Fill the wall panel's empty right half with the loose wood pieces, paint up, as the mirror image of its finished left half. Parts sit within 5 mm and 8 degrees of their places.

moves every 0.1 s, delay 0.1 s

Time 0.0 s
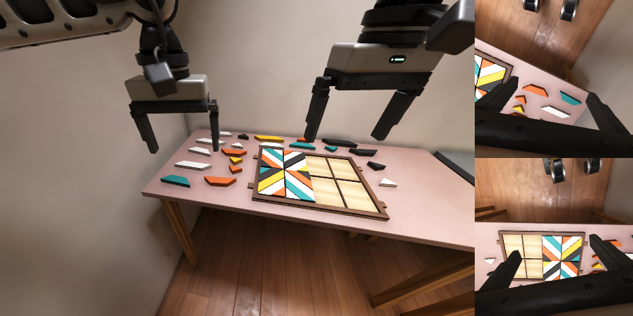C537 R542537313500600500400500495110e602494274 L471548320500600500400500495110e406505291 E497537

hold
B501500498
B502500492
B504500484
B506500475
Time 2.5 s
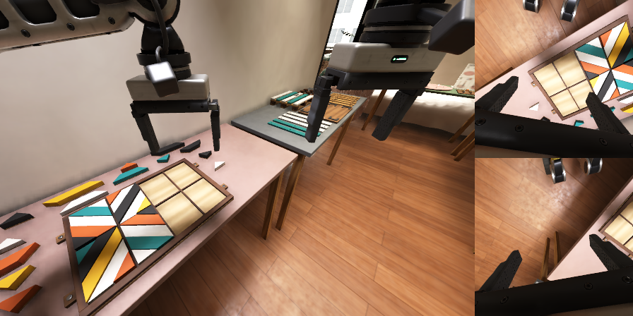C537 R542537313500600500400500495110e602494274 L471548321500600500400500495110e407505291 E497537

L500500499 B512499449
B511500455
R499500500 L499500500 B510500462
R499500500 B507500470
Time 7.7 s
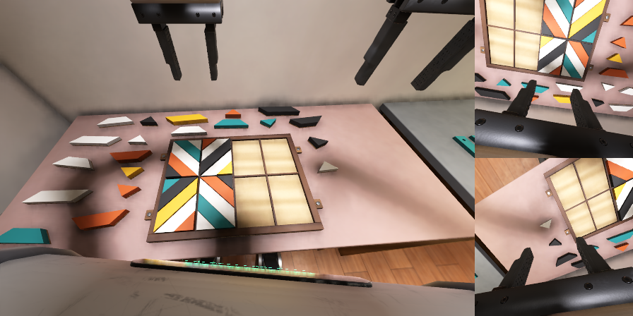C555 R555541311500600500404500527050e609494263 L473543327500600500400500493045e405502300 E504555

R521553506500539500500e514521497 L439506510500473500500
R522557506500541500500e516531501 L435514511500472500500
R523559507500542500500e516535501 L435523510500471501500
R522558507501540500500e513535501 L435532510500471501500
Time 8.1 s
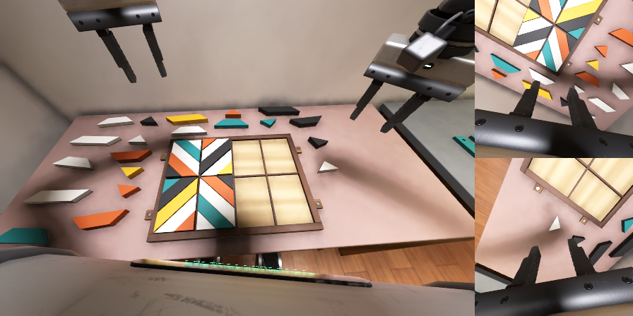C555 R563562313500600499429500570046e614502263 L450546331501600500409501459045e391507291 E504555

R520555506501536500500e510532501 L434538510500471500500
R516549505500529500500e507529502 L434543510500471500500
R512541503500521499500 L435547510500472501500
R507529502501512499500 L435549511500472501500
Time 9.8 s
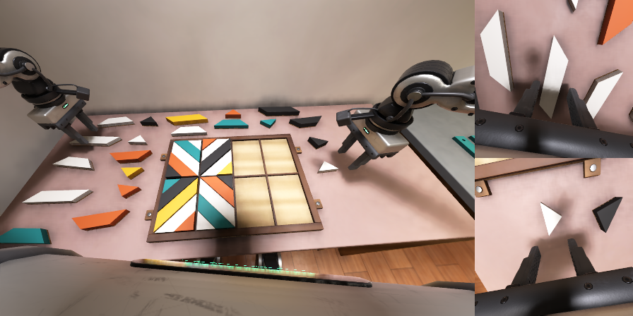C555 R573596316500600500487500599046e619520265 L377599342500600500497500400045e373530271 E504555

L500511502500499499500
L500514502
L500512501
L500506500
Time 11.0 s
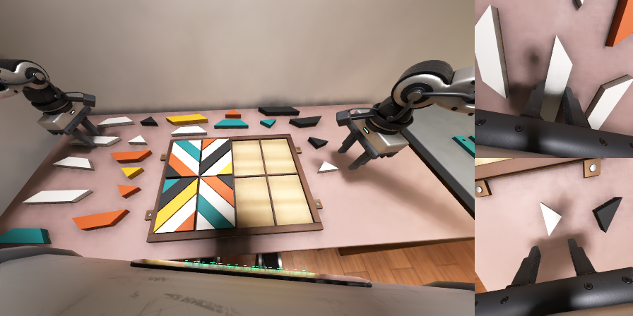C555 R573596316500600500487500599046e619520265 L377605342500600500498500400030e373531273 E504555

L500492500
L500482500
L504472500500502500500
L509466500500504500500
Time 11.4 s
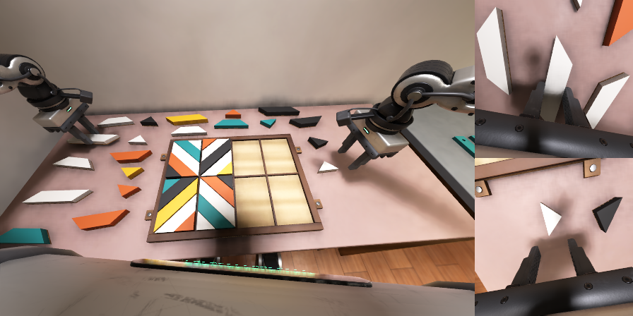C555 R573596316500600500487500599046e619520265 L377601342500600500498500400030e373530272 E504555

L521470498499509501500
L534478496499515501500
L549488495499521500500
L560496494499525500500e506494512
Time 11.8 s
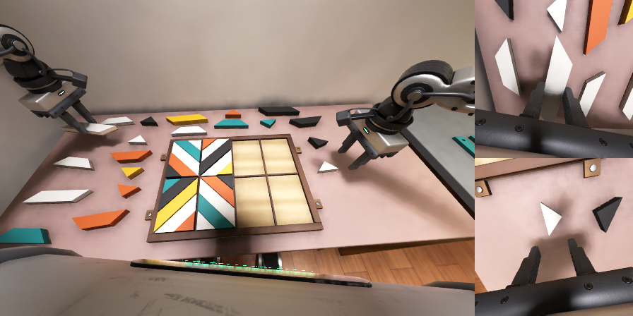C555 R573596316500600500487500599046e619520265 L386589341499600500484500401030e373528271 E504555

L566500493499528500500e509493518
L568500493499529500500e512492522
L569500493499530499500e517493528
L569500493499530499500e522493532
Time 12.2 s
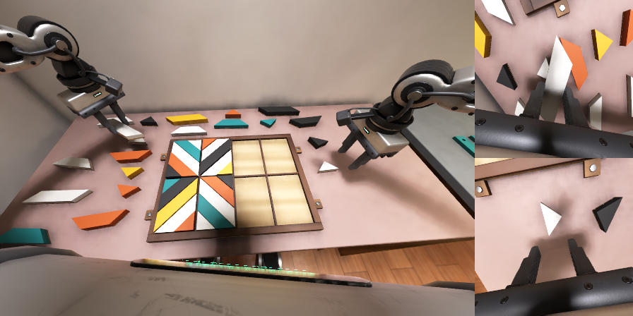C555 R573596316500600500487500599046e619520265 L418588338498600499441498420030e379524282 E504555

L568501493499529500500e527494535
L568500493499529500500e533493537
L568500493498529499500
L568500493498529499500
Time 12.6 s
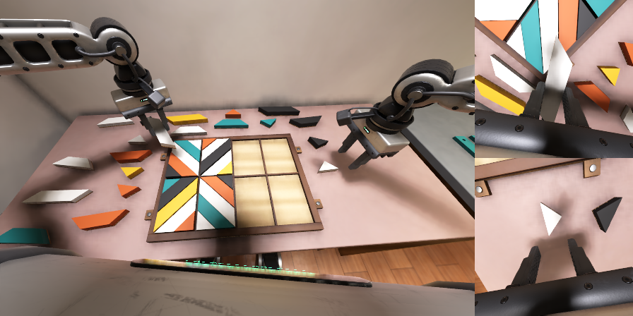C555 R573596316500600500487500599046e619520265 L448587335497600498411497454030e393521298 E504555

L568500493499529499500
L568500493499529499500
L568500493499529499500e557499526
L569499493499529499500e560499521
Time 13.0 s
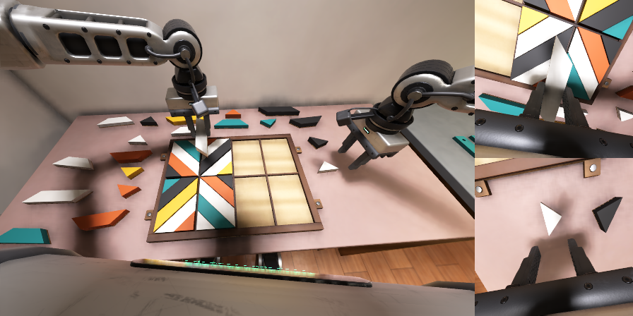C555 R573596316501600500487500599046e619520265 L475588332497600497400497492030e410521309 E504555

L568499493499530499500e563503516
L567501493498529499500e564506510
L565504493498527499500e563509504
L560508494499526499500e558509498
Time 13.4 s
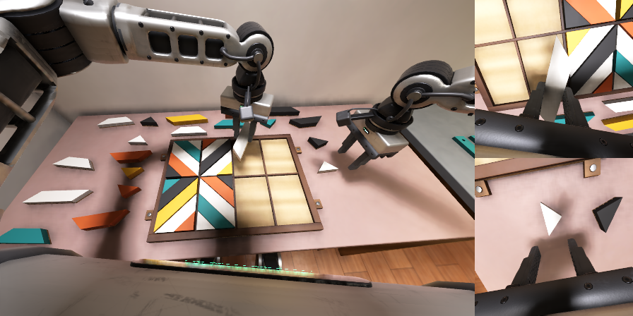C555 R573596316501600500487500599046e619520265 L505588329496600495407498536030e437522316 E504555

L547512496500521498500e546512496
L533515497500514499500e532514495
R500500500 L518514499500508499500e519511497
Re501501499 L508511500e508506498
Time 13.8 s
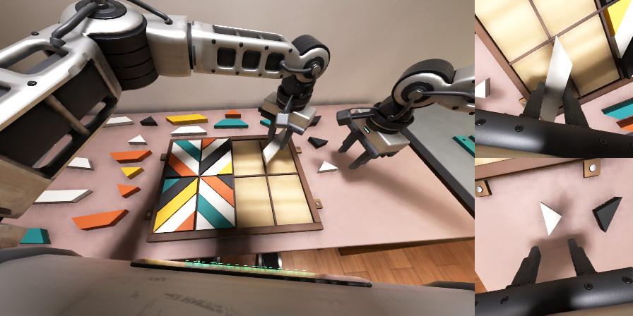C555 R573596316500600500487500599046e619520265 L526592326496600495423500563030e459527314 E504555

hold
L500502500500500500500
hold
hold
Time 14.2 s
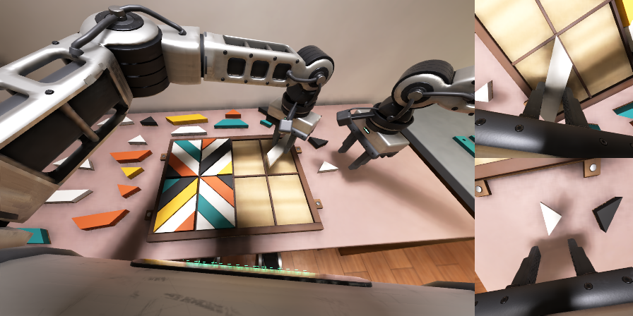C555 R573596316500600500487500599046e619520264 L528595326496600495424500566030e461529314 E504555

hold
L500502501
L499504501
L499506500
L499506500
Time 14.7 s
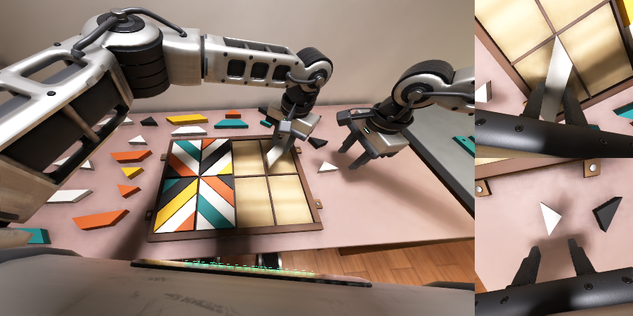C555 R573596316500600500487500599046e619520265 L528596327496600495424500566030e461530314 E504555

L500505500
L500505500
L501504500
L501504500
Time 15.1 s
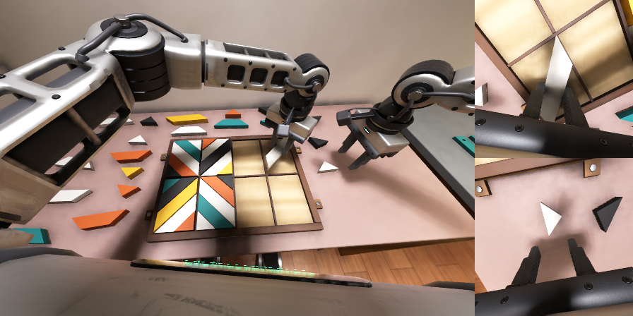C555 R573596316500600500487500599046e619520265 L528599327496600495424500566030e461531314 E504555

L501503501
L501502502
L501502501
L501502501
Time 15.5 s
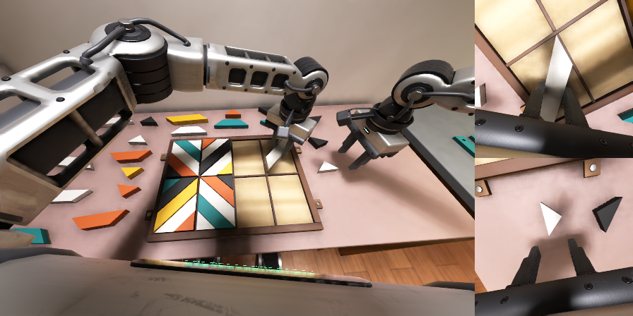C555 R573596316500600500487500599046e619520265 L528600327496600495425500566030e461532314 E504555

L500502501501500499500
L500502500502500498500
L500503499503500498500
L499504499503500498510
